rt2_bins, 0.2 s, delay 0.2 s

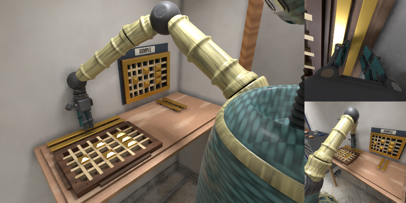R 858 -112 57, -1 -1 -100, 98 -22 -1, 42. Camera 96 336 533, 55 -73 -41, -81 -59 -3

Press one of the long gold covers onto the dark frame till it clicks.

0 127 128 124 129 127 128 159
